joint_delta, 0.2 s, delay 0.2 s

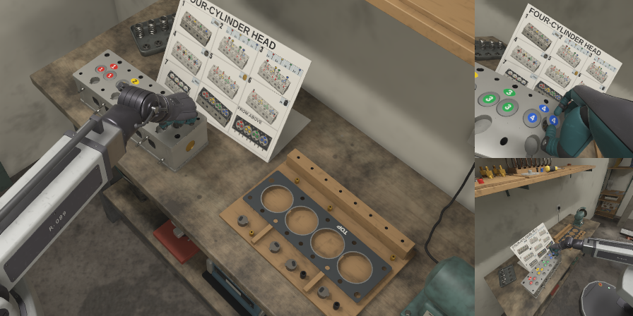R joints -31 85 41 -8 -47 28, 600 336 124, 0 17 -99, 98 17 3, 4, tips 18 29 105, 18 64 105, 7 32 73, -8 29 66, -17 31 58. Torso joints 708. Base. Camera 266 -555 1274, 29 51 -81, 87 -50 0

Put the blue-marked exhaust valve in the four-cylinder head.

R500483501497518504496t499502499i501493497m500500501r500500499l501500501
